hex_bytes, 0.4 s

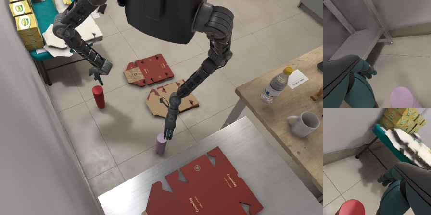R -344 1388 1051, 0 100 0, -76 0 65, 96, tips 15 -12 123, 21 106 124, 4 106 125, -13 107 122. L 140 1397 693, 0 100 1, 15 -1 99, 96, tips 15 12 123, 21 -106 124, 4 -106 125, -13 -107 122. Base. Camera 1728, 6 85 52, 100 -8 0

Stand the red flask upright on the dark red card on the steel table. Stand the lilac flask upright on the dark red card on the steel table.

7FC7FF9678008008000008008008008008008008008008008008008007FD7FF971800800800000800800800800800800800800800800800800800800800
